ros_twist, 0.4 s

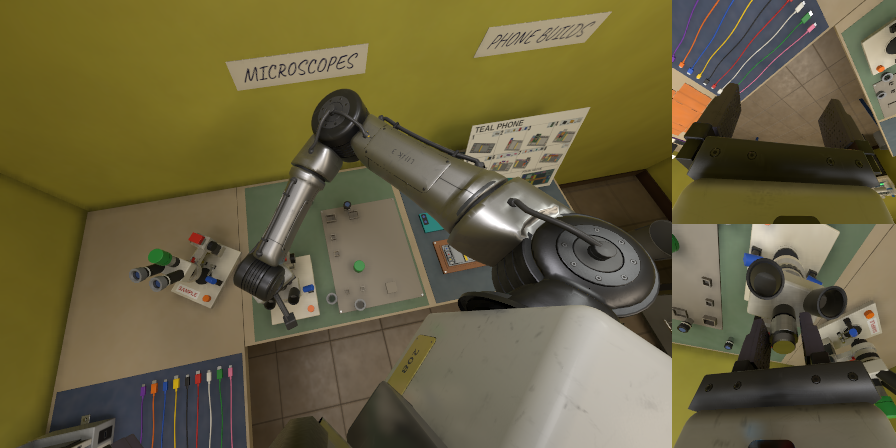R 365 -11 996, 4 -2 -100, 15 99 -2, 36. L 325 375 1142, 0 0 -100, 0 -100 0, 94. Base. Head -50 69. Camera 196 -43 1645, 23 -28 -93, -77 -64 0

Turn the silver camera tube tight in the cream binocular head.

right_twist: {linear: {x: 0.000, y: 0.000, z: -0.001}, angular: {x: -0.01, y: 0.01, z: 0.00}}
right_gripper: {position: 0.025}
left_twist: {linear: {x: 0.000, y: 0.000, z: 0.000}, angular: {x: 0.00, y: 0.00, z: 0.00}}
left_gripper: {position: 0.094}
cmd_vel: {linear: {x: 0.000, y: 0.000}, angular: {z: 0.000}}
head: {pan: 0.00, tilt: 0.00}
